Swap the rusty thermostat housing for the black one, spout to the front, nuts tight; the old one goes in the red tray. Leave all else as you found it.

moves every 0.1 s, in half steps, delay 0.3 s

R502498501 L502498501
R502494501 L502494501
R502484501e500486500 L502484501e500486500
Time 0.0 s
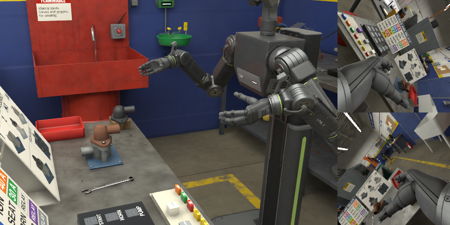C520 R482594655474505404406521527081t513490603i518589604m503590605r489590602l476588586e564635725 L547590512419498558553456573081t513510603i518411604m503411605r489410602l476412586e648625536

R502470501e502470500 L502470501e500470500
R500454502e500454500 L502452501e500454500
R502440501e494446501 L502440501e499444496
R502436501e494444500 L502436501e499442494
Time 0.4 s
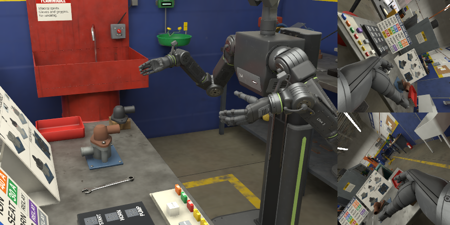C520 R482592655474505404406521527081t513490603i518589604m503590605r489590602l476588586e564634725 L547588512419498558553456573081t513510603i518411604m503411605r489410602l476412586e648625535

R502436501e494444500 L500436502e499442494
R500440502e498446500 L500440502e500444498
R500444502e500446500 L502444501e500446500
R502448501e502446500 L502446501e500448502
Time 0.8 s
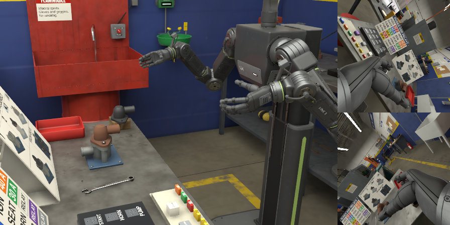C520 R482583655474505404406521527081t513490603i518589604m503590605r489590602l476588586e563626725 L547579512419498558553456573081t513510603i518411604m503411605r489410602l476412586e648616535

R502446501e502446500 L502446501e500448502
R502446501e502446500 L502446501e500446500
R502444501e500446500 L502444501e500446500
R502446501e500446500 L502446501e500446500
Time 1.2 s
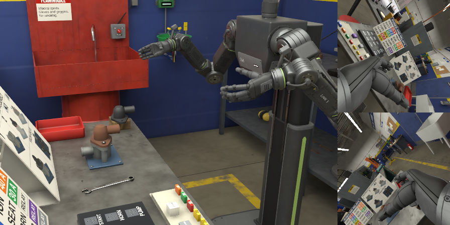C520 R482574655474505404406521527081t513490603i518589604m503590605r489590602l476588586e563617725 L547569512419498558553456573081t513510603i518411604m503411605r489410602l476412586e647607535

R502450501e504448501 L502450501e500448502
R502460501e510452500 L502460501e502454508
R502476501e510468500 L502476501e502470508
hold
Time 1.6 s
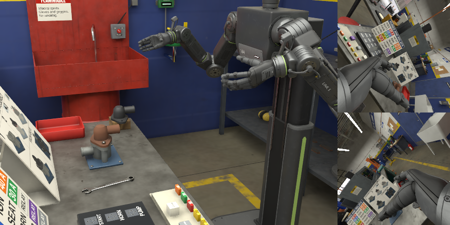C520 R482564655474505404406521527081t513490603i518589604m503590605r489590602l476588586e563608725 L547560512419498558553456573081t513510603i518411604m503411605r489410602l476412586e647598535

hold
L500496502
hold
hold
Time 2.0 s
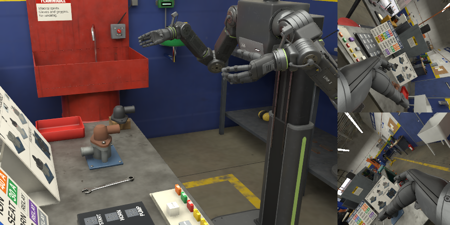C520 R482561655474505404406521527081t513490603i518589604m503590605r489590602l476588586e564601725 L547557512419498558553456573081t513510603i518411604m503411605r489410602l476412586e648592536

hold
B502500501
B509501506
R500498502 B521502514
B533503522
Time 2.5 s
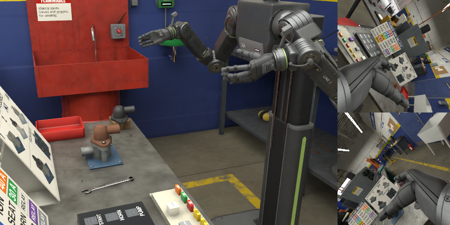C520 R482561655474505404406521527081t513490603i518589604m503590605r489590602l476588586e564601725 L547556512419498558553456573081t513510603i518411604m503411605r489410602l476412586e648592535

B543504528
B550505532
B555506535
B556507536
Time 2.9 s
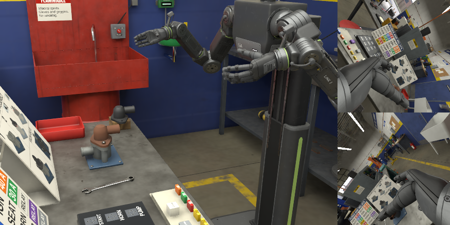C520 R476560648477504403405521523081t513490603i518589604m503590605r489590602l476588586e553601720 L546556507417498555550457575081t513510603i518411604m503411605r489410602l476412586e644592534

B553506535
R504498501 B548505532
B540504527
B530503519
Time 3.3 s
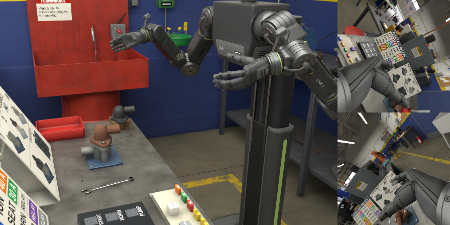C520 R453561623487505401403521514081t513490603i518589604m503590605r489590602l476588586e525601704 L537556491411498546542456579081t513510603i518411604m503411605r489410602l476412586e634592528

B517502511
hold
hold
hold
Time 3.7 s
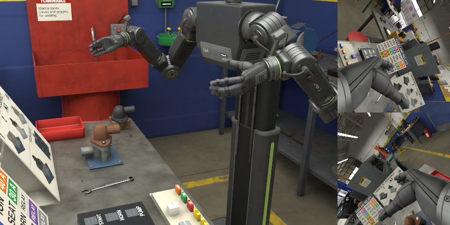C520 R438561603495505400403521506081t513490603i518589604m503590605r489590602l476588586e504601689 L533557477408498539536456582081t513510603i518411604m503411605r489410602l476412586e627592523

hold
hold
hold
hold
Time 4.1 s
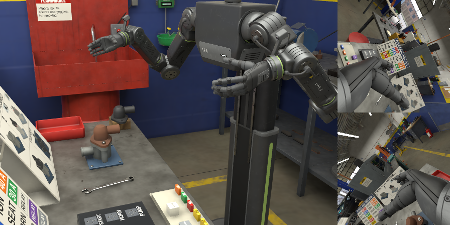C520 R439560602496505400402521505081t513490603i518589604m503590605r489590602l476588586e502601688 L534556477408498539536456583081t513510603i518411604m503411605r489410602l476412586e626592522

hold
hold
Lm500503500
Li498500500m500520498r500513501l500504502
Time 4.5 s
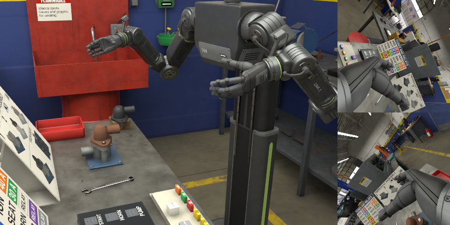C520 R438561601496505400402521505081t513490603i518589604m503590605r489590602l476588586e502601688 L533556476408498539535456583081t513510603i518411604m503411605r489410602l476412586e626592522

Li496500500m501543483r500537494l502524506
Li496500500m502547463r502553471l505549493
Li497500500m501530463r502541456l506550469
Lm501511477l504529462
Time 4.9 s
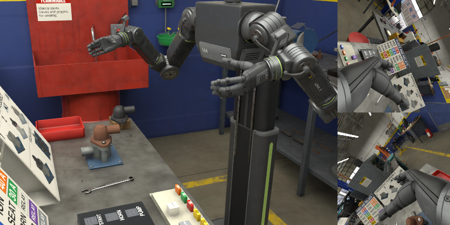C520 R438560601496505400402521505081t513490603i518589604m503590605r489590602l476588586e502601688 L533556476408498539535456583081t513510603i517411604m503416605r489413603l476413586e626592522

Ll501506472
Lm500501495r500500496l500500490
Lr500500498l501500498
Rm500497500 Lr500500498l500500498
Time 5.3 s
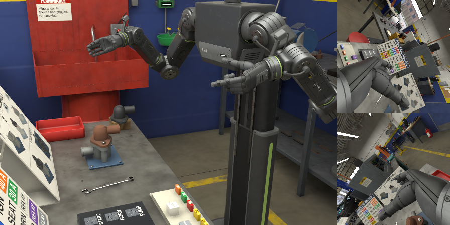C520 R438560601496505400402521505081t513490603i518589604m503590605r489590602l476588586e502601688 L533556476408498539535456583061t513510603i513411604m505462567r491466563l482468563e626592522

Ri498500500m500480498r500487501l500496502 Ll500500498
Ri496500500m501457483r500463494l502476506 Lr500500498
Ri496500500m502453463r502447471l505451493 Ll500500499
Ri497500500m501470463r502459456l506450469
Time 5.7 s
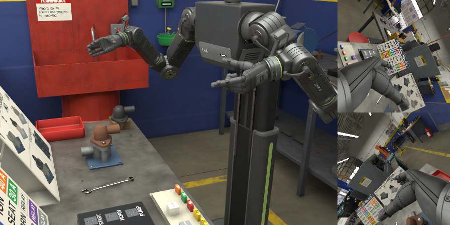C520 R438560601496505400402521505081t513490603i518589604m503589605r489590602l476588586e502601688 L533556476408498539535456583061t513511603i513411604m505463562r491466558l482467552e626592522

Rm501489477r502482463l504471462 Lr500500499
Rr501497483l501494472
Rm500499495l500500490
Rt500501500i500499500r500500496l500500495 Lt500498500i500501500
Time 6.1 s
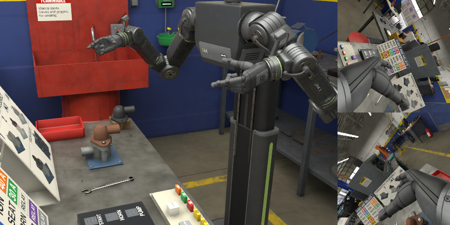C520 R438560601496505400402521505062t513490603i514589604m505539573r491536576l481540580e502601688 L533556476408498539535456583061t513511603i513411604m505463562r491466556l482467551e626592522

R502506500504498501500t500507501i500494501 L490506509494504500500t500493501i500506501
R501514496509496504500t500510499i500489496 L478514518487512499500t500490499i500511496
R500526490516494506500t500513494i500485489 L458524531479520497500t500488494i500515489
R499534486522492507500t500513487i500487487 L446532538472526497500t500487487i500513487
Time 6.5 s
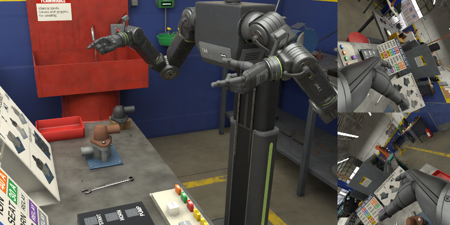C520 R438560601496505400402521505060t513490603i513588604m505537563r492534559l482532552e502601688 L533556476408498539535456583060t513510603i513412604m505463562r491467556l482467550e626592522

R498540482527490508500t500510488i500490491 L437538545468528496500t500490488i500510491
R498542482527488510500t500510492i501490497 L436540547466530496500t500490492i501510497
R498542482527488510500t500510497i501490499 L434540548466532496500t500490497i501510499
R500542482527488510500t501511499i501488500 L434540550466532496500t501489499i501512500
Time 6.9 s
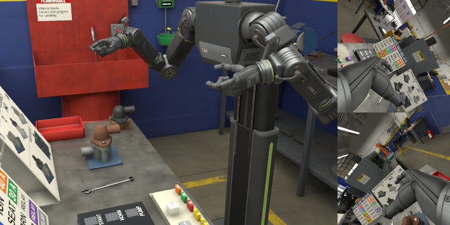C520 R438564600498512401402518504037t513505599i513571595m505537562r492534556l482533550e501600689 L527560480412504547543464583037t513495599i513429595m505463562r491467556l482467550e624592520

R500542482527490510500t501510500i500494500 L434538550466532496500t501489500i500505500
R500542482527490510500t501507500i501495500 L434540550466532496500i501505500
R500542482527490508500t501505500i501497500 L434538550466532496500i501504500
R500542482529488507500t500500499i500497499 L432540548464532497500t500500499i500503499
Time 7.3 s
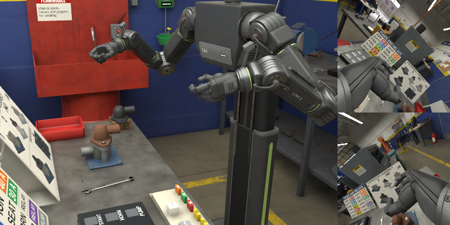C520 R437572596504528404401513500018t513517591i514559592m505537562r492534556l482533550e497597691 L516567488422516560557479580019t513483591i514441592m505463562r491467556l482467550e620593517

R500542482529488509500t500502498i501490496m500500499r500500498l501500499 L432540550464530495500t500498497i501510496m500500499r500500498l501500499
R500542482529488509500t500499500i500499500m500500501r500499500l501500500 L432540550464530495500t500501500i500501500m500500501r500499500
R499544480527490510500t500502499i500498499m500500501r500499500 L432538550466530496500t500499499i500502499m500500501
R499542480527490510500t500501501i499504502r500500501 L434538550466532496500t500499501i499496501r500500501
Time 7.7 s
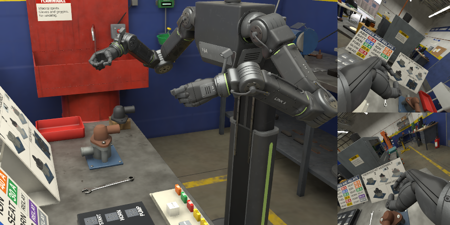C520 R437580593508543410400508495008t515524591i515554592m505537562r492534556l482533550e493594691 L505575497434530569570492571008t514476591i515446592m505464562r491467556l482467550e613592511

R501542479527488510500 L432538550466532496500i500498501l500500501
R501542479527488508500 L433538552464532497500
R501542479527488508500 L433540552464530497500
R499542480527490510500 L433538552464530497500
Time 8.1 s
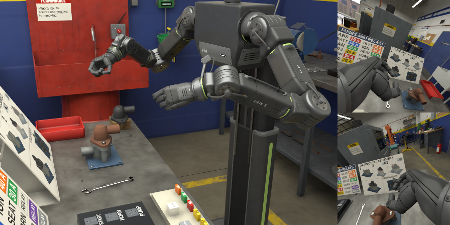C520 R437588590510558419401504490006t514525590i515551591m505536563r492533555l483532550e489593689 L494582505448546572582503557006t514475590i515449591m505464563r492466556l482467550e603591505

R501542479527490510500 L433538552466530496500
R501542479527490510500 L433538552466532496500
R501542479527488510500 L433540552464532495500
R501544479527488510500 L431538554464532497500
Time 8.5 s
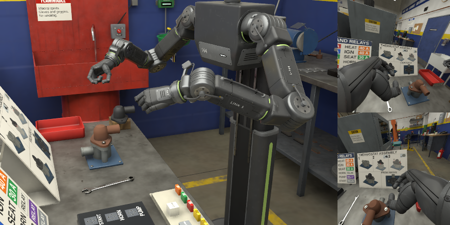C520 R437596586513570430401501483007t514526591i515553592m505536563r492534556l483533550e485592685 L482590513462561569591511540006t514474590i515447592m505464563r492466556l482467550e590592503

R501544479527488510500 L431538554464530497500
R501544479527490508500 L431538554464530497500
R499542480527490510500 L431538554464530497500
R500542477527490510500 L433540554464532497500
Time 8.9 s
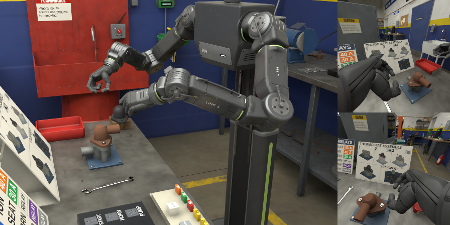C520 R436604583512581443403499477007t514526591i515553592m505536563r492534556l483533550e482593680 L471597521476575561597515519006t514474590i515447592m505464563r492466556l482467550e575592503

R500542477527488510500 L435542553466532496500
R500542477527490510500 L438546550466532496500
R499544478527490510500 L444552547464530497500
R500544477527490510500 L451558543464530497500
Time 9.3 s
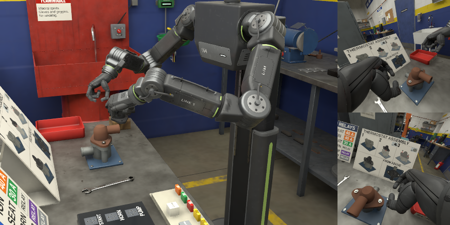C520 R436612579511590457404498471007t514526591i515553592m505536563r492534556l483533550e480593674 L460604530488587548599514499006t514474590i515447592m505464563r492466556l482467550e560591506

R499544478527488510500 L458566539464530497500
R500542477527488510500 L466572535464530497500
R501538479525490508500 L472570530468528498500
R502532483520492507500 L479562524473524499500
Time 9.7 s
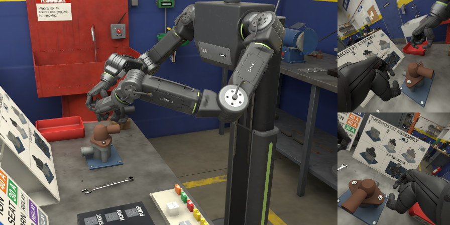C520 R435620576508596472407498465007t514526591i515553592m505536563r492534556l483533550e478594667 L450613537498595532597510478006t514474590i515447592m505464563r492466556l482467550e547588512

R501520489514496505500 L487540514481516499500
R503510495507498502500 L496520507
hold
hold
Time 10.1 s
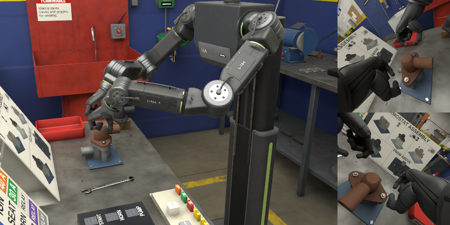C520 R435627573505599487409499459007t514526591i515553592m505536563r492534556l483533550e477594661 L445626542504599514592502461006t514474590i515447592m505464563r492466556l482467550e538586518

R502498500
hold
hold
hold
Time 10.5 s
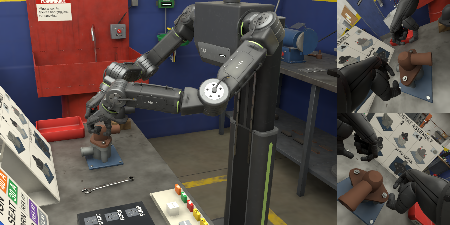C520 R435628572504599490409500458007t514526591i515553592m505536563r492534556l483533550e476595659 L444628542505600509591500458006t514474590i515447592m505464563r492466556l482467550e536586520

L504496501
hold
R504498501
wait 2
R502498500
